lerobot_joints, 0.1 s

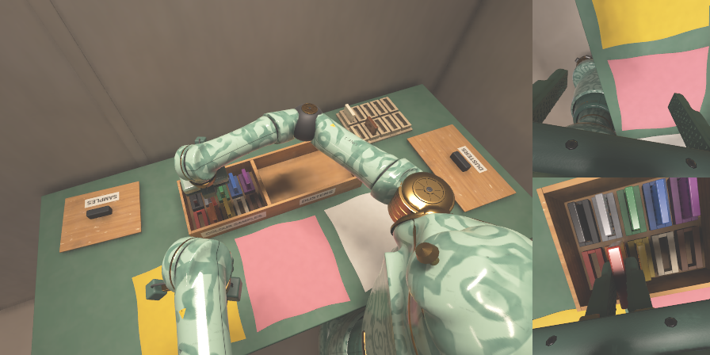R joints 101 47 -81 89 122 -130 151, 580 -333 148, 9 -24 -97, -91 -41 1, 12. L joints 133 4 -102 81 156 -105 105, 475 -32 256, 0 0 -100, 0 -100 0, 110. Torso joints 249. Base. Camera 356 78 870, 8 -54 -84, -99 -9 -4
{"right_j1.pos": 100.7, "right_j2.pos": 46.9, "right_j3.pos": -80.8, "right_j4.pos": 88.5, "right_j5.pos": 121.5, "right_j6.pos": -129.6, "right_j7.pos": 150.9, "right_grip.pos": 11, "left_j1.pos": 133.1, "left_j2.pos": 4.1, "left_j3.pos": -102.0, "left_j4.pos": 80.7, "left_j5.pos": 155.7, "left_j6.pos": -105.2, "left_j7.pos": 105.4, "left_grip.pos": 100, "t1.pos": 249.0, "forward.pos": 0.0, "left.pos": 0.0, "turn_left.pos": 0.0}

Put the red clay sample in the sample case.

{"right_j1.pos": 99.4, "right_j2.pos": 38.1, "right_j3.pos": -80.1, "right_j4.pos": 78.2, "right_j5.pos": 117.0, "right_j6.pos": -127.2, "right_j7.pos": 147.6, "right_grip.pos": 8, "left_j1.pos": 133.1, "left_j2.pos": 4.1, "left_j3.pos": -102.0, "left_j4.pos": 80.7, "left_j5.pos": 155.7, "left_j6.pos": -105.2, "left_j7.pos": 105.4, "left_grip.pos": 100, "t1.pos": 249.0, "forward.pos": 0.0, "left.pos": 0.0, "turn_left.pos": 0.0}
